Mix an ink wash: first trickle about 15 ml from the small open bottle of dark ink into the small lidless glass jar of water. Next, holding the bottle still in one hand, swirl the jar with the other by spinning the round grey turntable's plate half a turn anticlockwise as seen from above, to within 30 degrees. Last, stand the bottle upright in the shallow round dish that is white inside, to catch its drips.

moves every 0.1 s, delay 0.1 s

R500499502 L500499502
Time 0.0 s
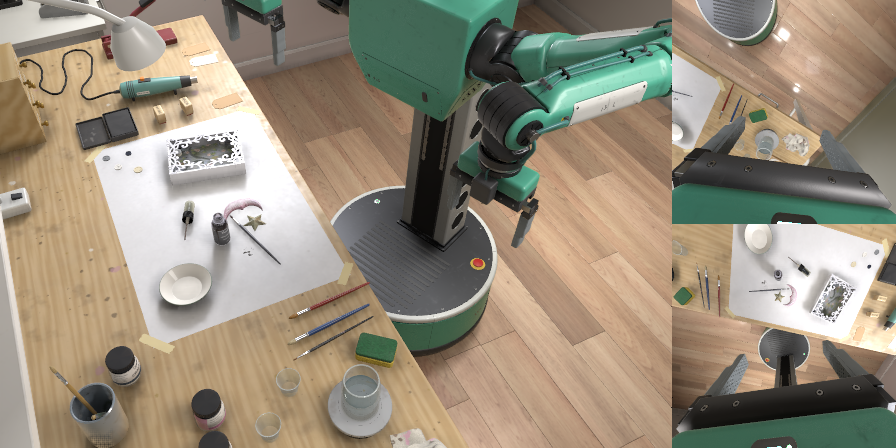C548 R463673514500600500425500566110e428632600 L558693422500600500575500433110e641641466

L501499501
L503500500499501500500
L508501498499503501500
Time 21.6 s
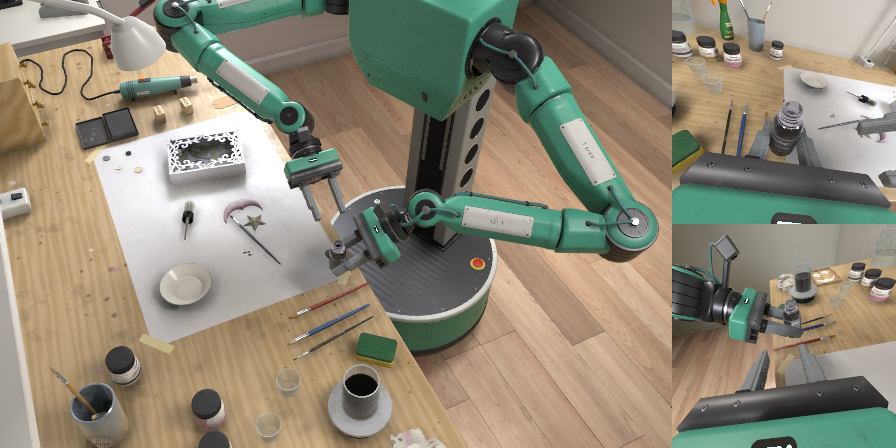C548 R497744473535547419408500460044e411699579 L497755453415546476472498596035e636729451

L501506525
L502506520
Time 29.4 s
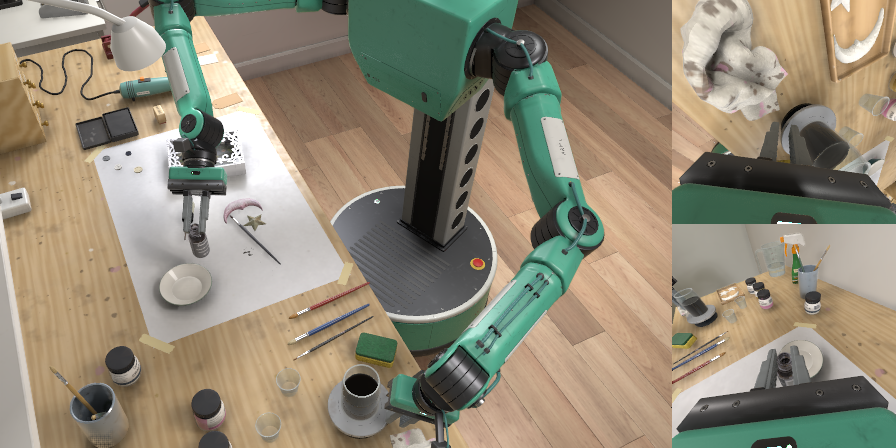C548 R428744462498547412400500502019e405694598 L524766373466593513407464513016e602717439

hold
L500498501500500500497
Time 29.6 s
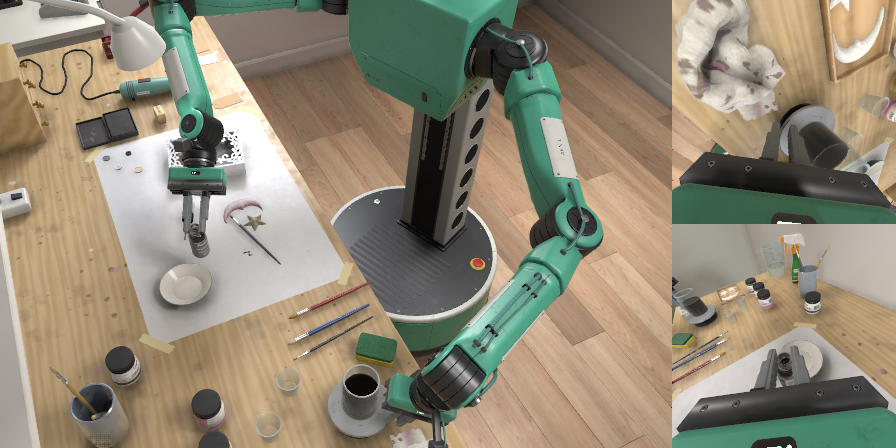C548 R428744462498547412400500502019e405694598 L524766374466593513408464513013e602717439

L500499502
L500499502499500500497
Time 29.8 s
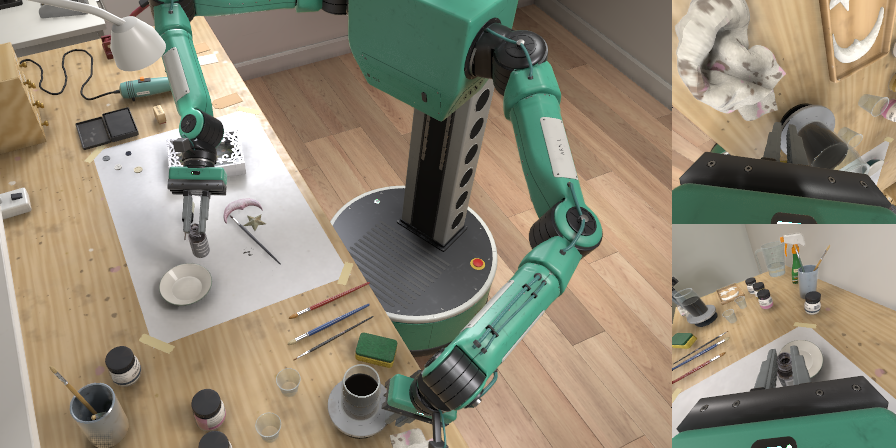C548 R428745462498547412400500502019e405694597 L524766373466593513407464513009e602717439

hold
L501498501500500500497
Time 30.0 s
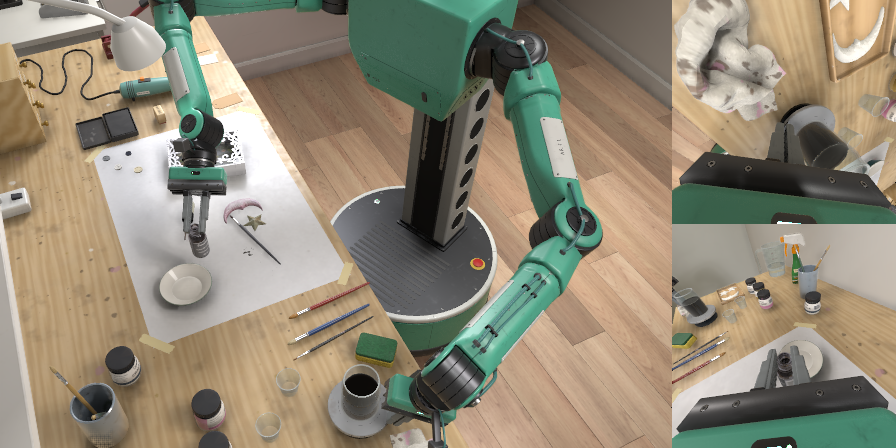C548 R428745462498547412400500502019e405694597 L524766374466593513407464513003e602717439

hold
hold
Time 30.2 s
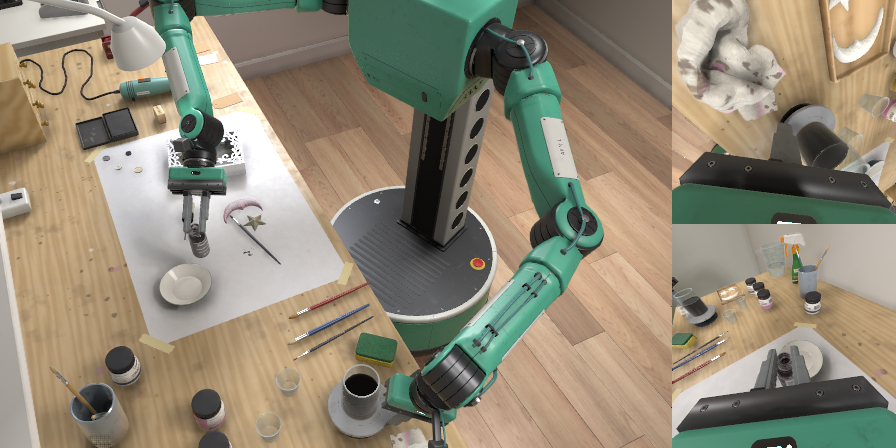C548 R429744462498547412400500502019e405694597 L524766373466593513407464513000e602717439

hold
hold
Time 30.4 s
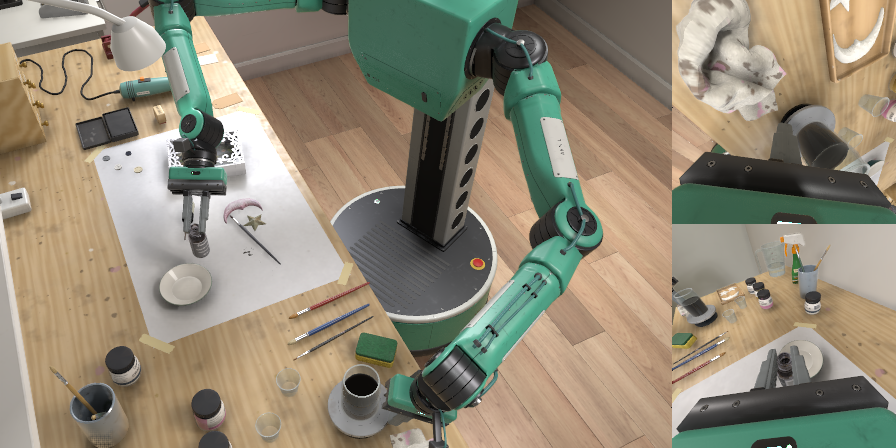C548 R428745462498547412400500502019e405694597 L524766373466593513407464513000e602717439

L498502503
L496505504
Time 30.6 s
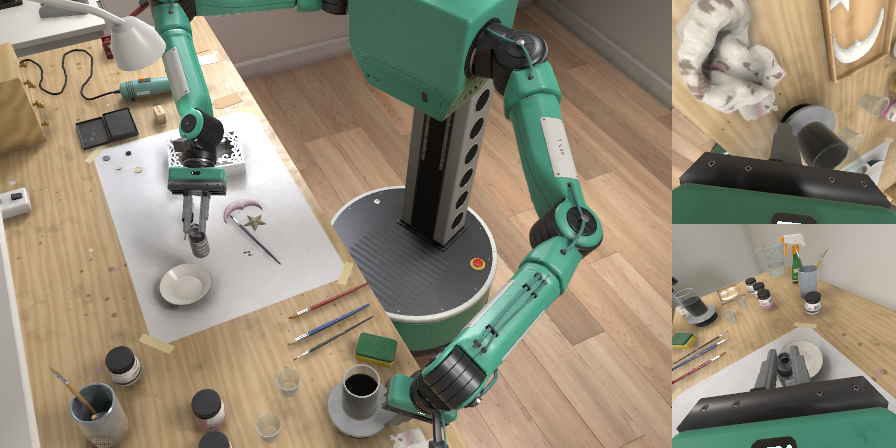C548 R429745462498547412400500502019e405694597 L524766374466593513407464513000e602717439

L495506504
L496505503
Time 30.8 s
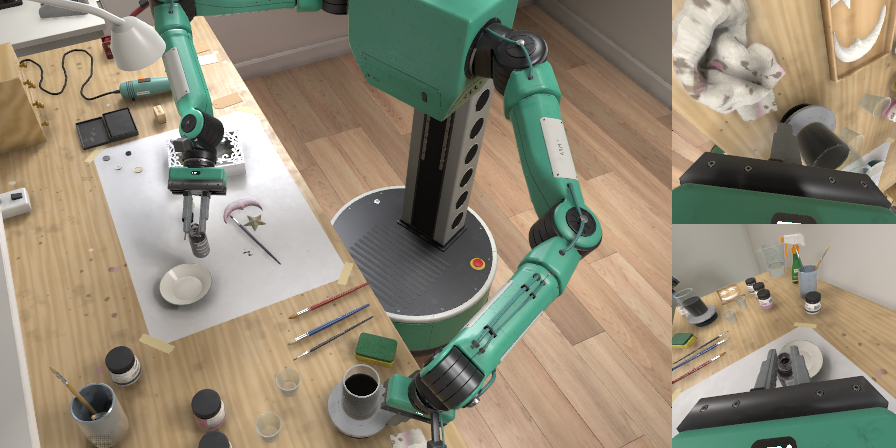C548 R429745462498547412400500502019e405694597 L523767374466593513407464513000e601718439

L497504502
L498503502
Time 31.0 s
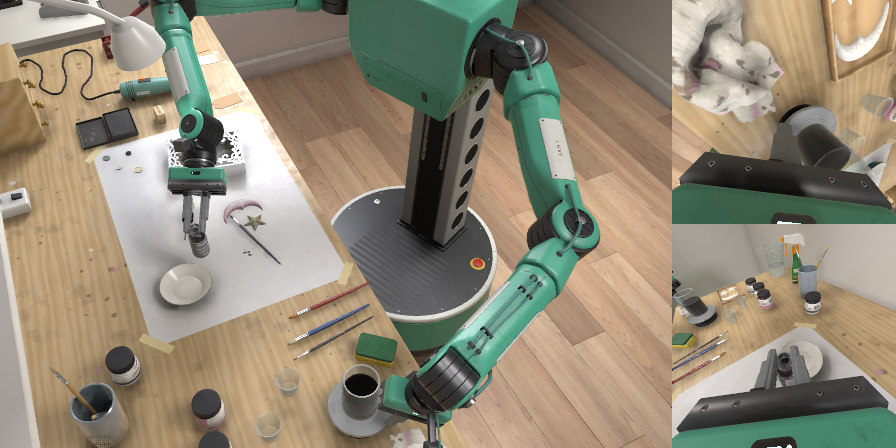C548 R428745462498547412400500502019e405694597 L522769374466593513407464513000e601719439

L499502502
hold
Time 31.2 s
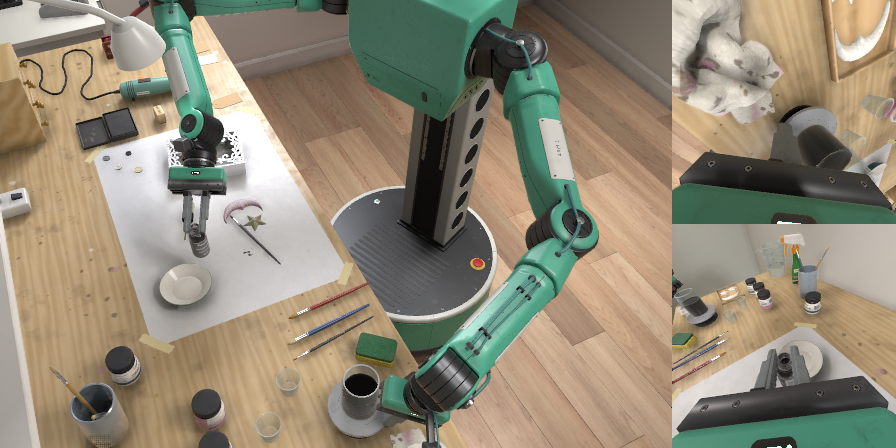C548 R429744462498547412400500502019e405694597 L522769374466593513408464513000e601719439

hold
hold
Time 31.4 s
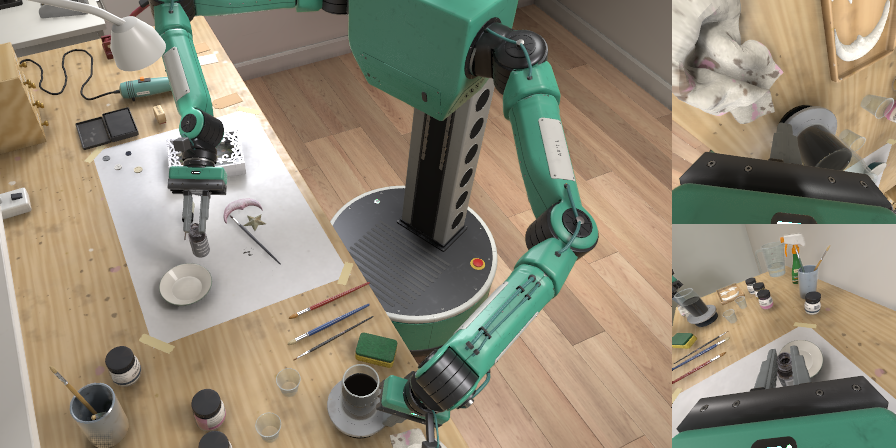C548 R428744462498547412400500502019e405694597 L522769374466593513408464513000e601719439

L502502504498500500500
L503502507496499501500e515501501
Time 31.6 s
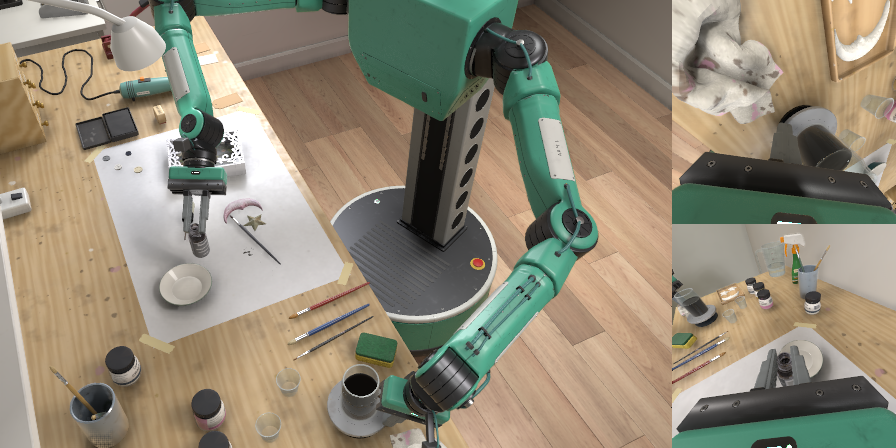C548 R428745462498547412400500502019e405694597 L522769375466593513408464513000e602719439

L505502510493499501500
L505502513491499501500
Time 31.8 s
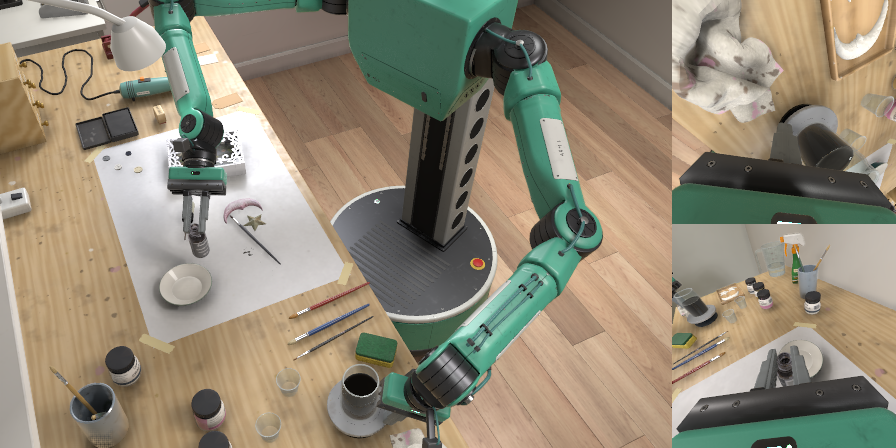C548 R428745462498547412400500502019e405694597 L523769376464593508408464514000e607719440

L504502516489498500500
L503502520488498499500
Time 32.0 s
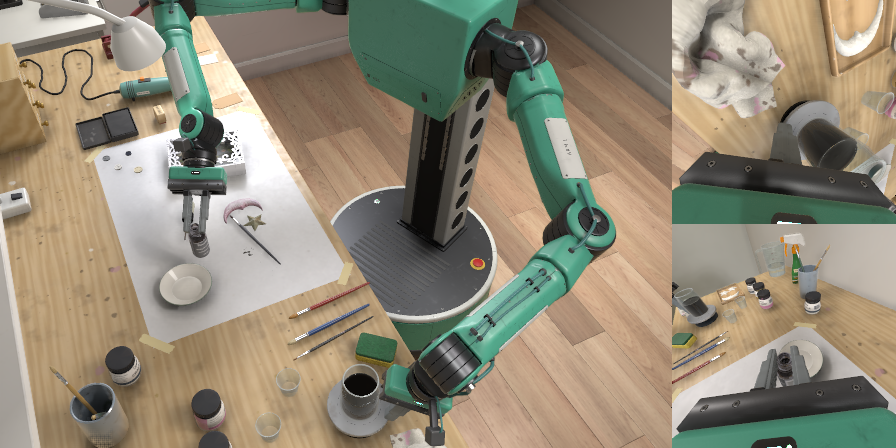C548 R428744462498547412400500502019e405694597 L523769378464593502408464515000e614719441

L500503521488498498500
L498503521488498497500
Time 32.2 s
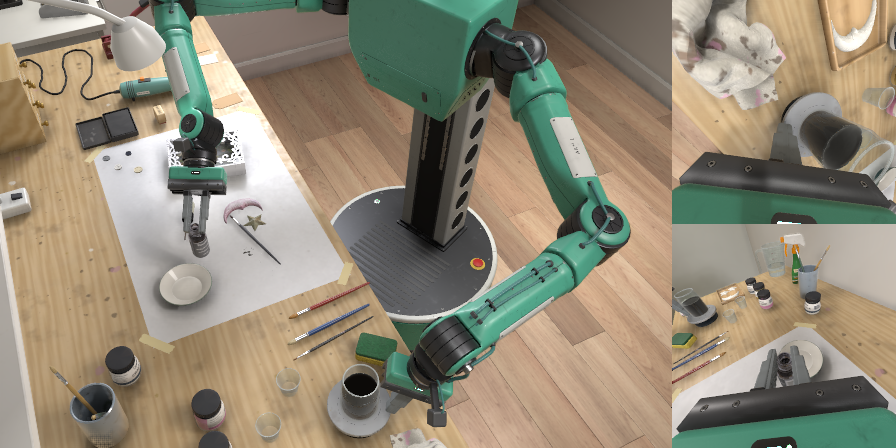C548 R429744462498547412400500502019e405694597 L524769383465593491407467517000e619719442

L495503520489498495500
L493503519489498493500
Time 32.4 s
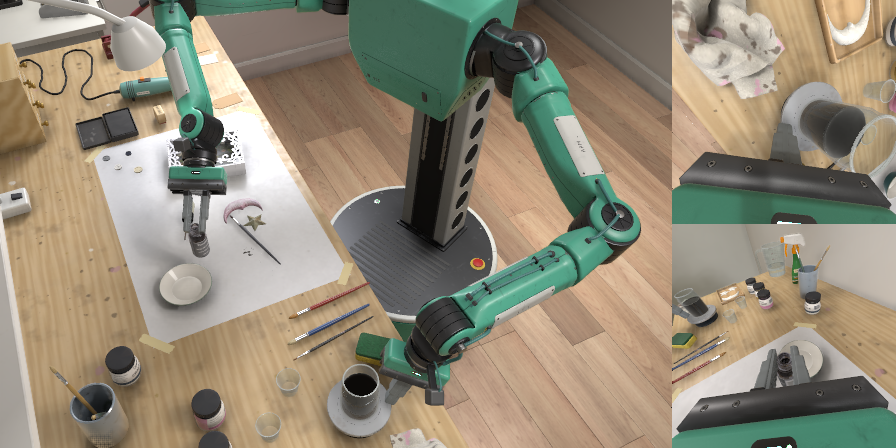C548 R429744462498547412400500502019e405694597 L523769386467593485406470518000e622718443

L489502518490498492500
L487502517492498491500
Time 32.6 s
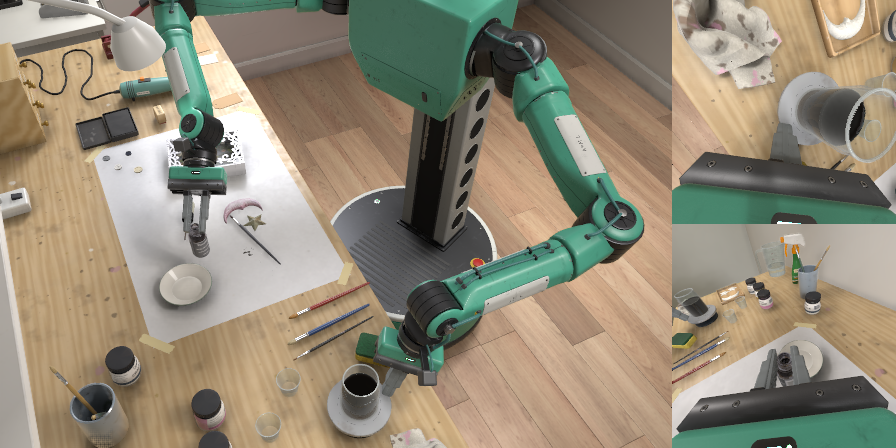C548 R428744462498547412400500502019e405694597 L521769390472593477405476519000e621718442

L485503514493498490500
R500499501 L484503512494498489500
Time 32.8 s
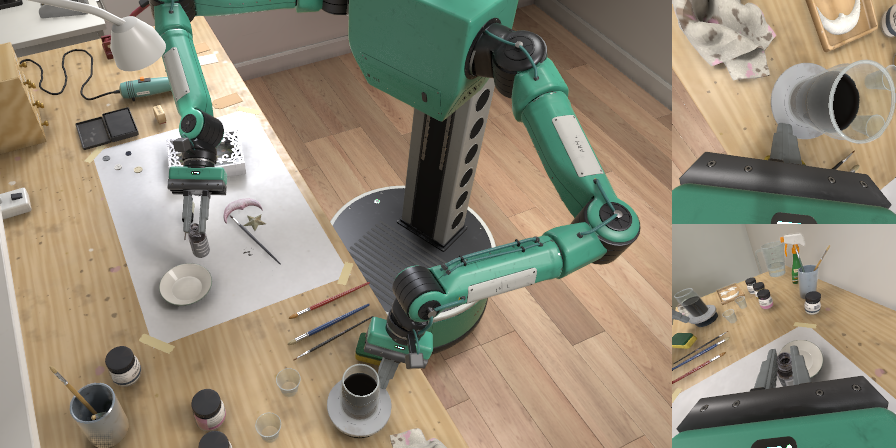C548 R428745462498547412400500502019e405694597 L519769393478593471403483518000e617718441

L483503509495498489500
L482503507497498488500
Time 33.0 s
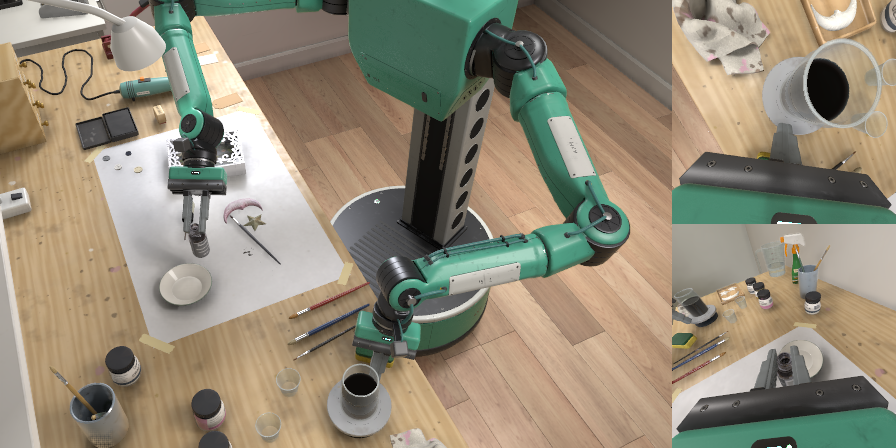C548 R428744462498547412400500502019e405694597 L515769395485593467402491518000e611719440

L481503503498497487500
L481503501499497487500
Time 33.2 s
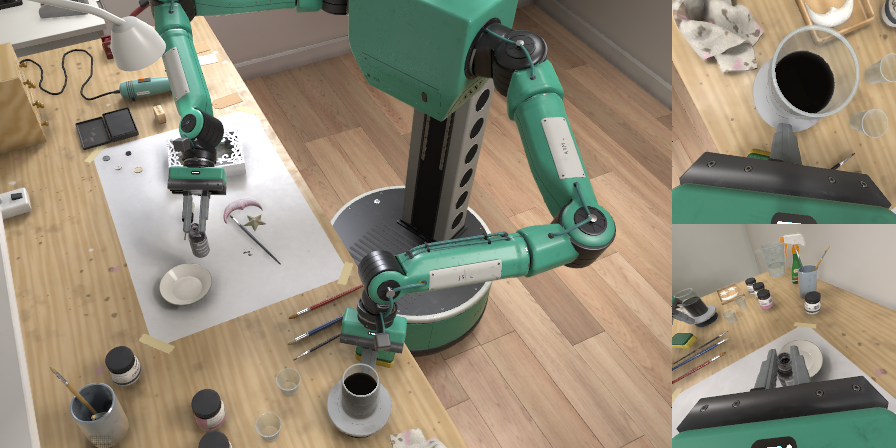C548 R428744462498547412400500502019e405694597 L510769396496593464401502515000e602718439

L481503498501498487500
L482502495502498487500
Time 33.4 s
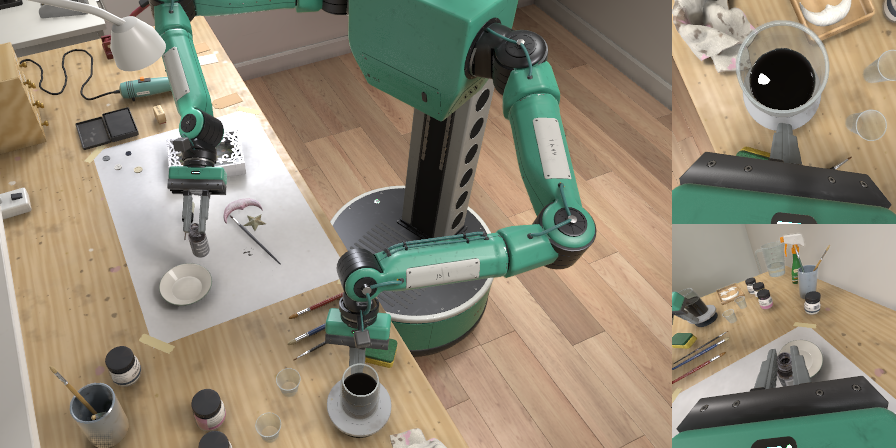C548 R428744463498547412400500502019e405694597 L506769396505593465402511514000e593718439

L483502492504498488500
L485501490505498489500
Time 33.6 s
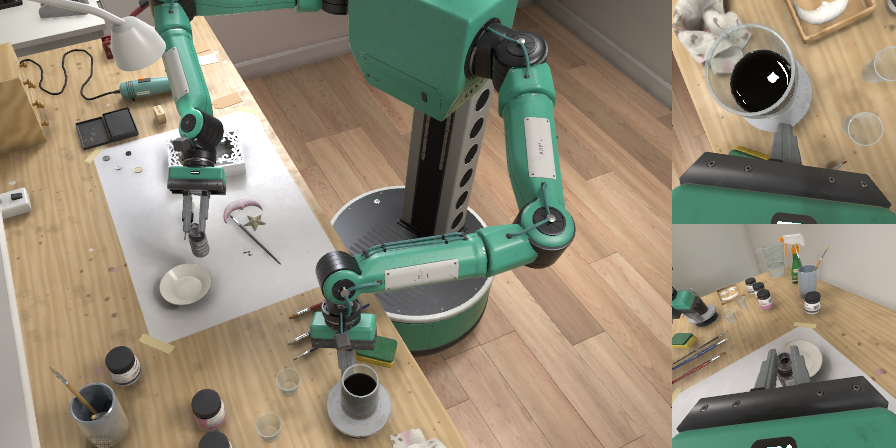C548 R428745462498547412400500502019e405694597 L502769394514593467403519513000e584717439

L489500490505498490500
L492500491505498492500
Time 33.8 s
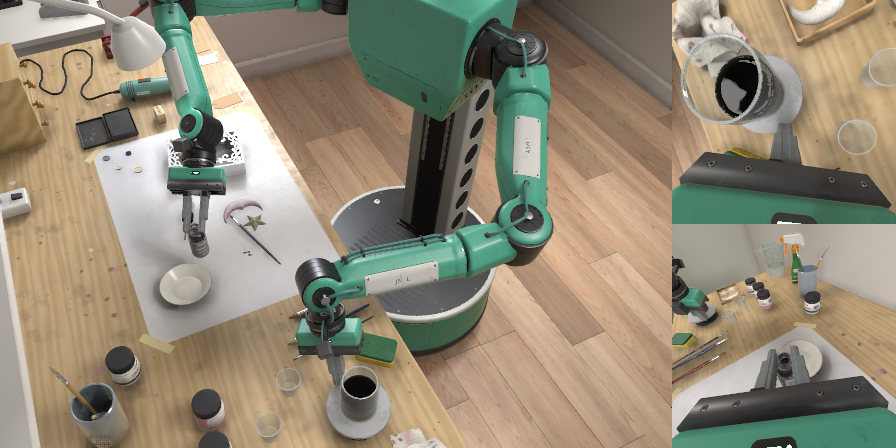C548 R428745462498547412400500502019e405694597 L500769392520593470404524512000e575716441

L495499493504498494500
L497499495503499496500
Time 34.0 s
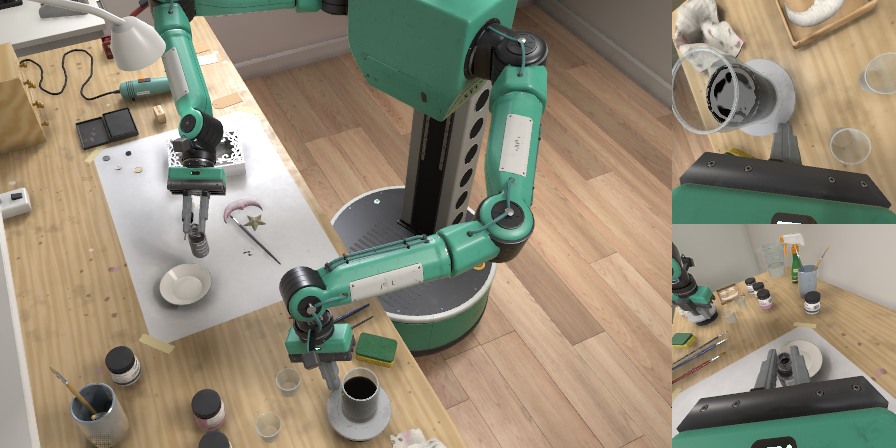C548 R428745462498547412400500502019e405694597 L498769390525593474405529512000e569715442

L499499497
L500499499501500500500
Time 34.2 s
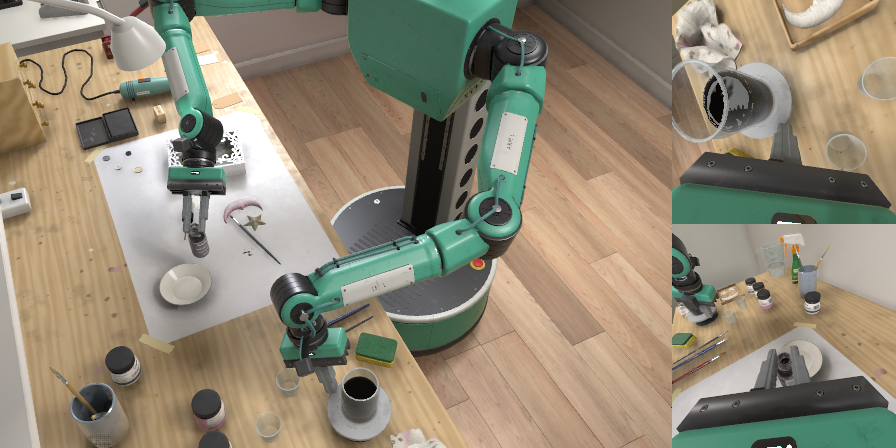C548 R428745462498547412400500502019e405694598 L497769389528593476406531512000e567714443

hold
hold
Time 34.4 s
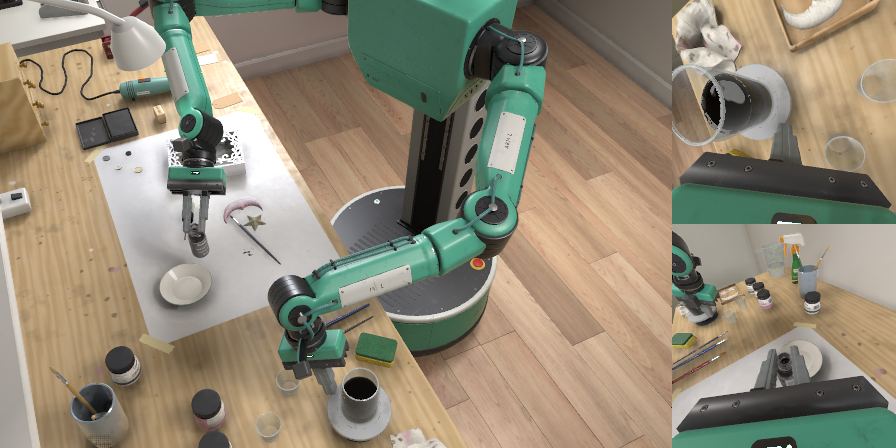C548 R428744462498547412400500502019e405694598 L497769389528593477406531512000e566714443

hold
hold
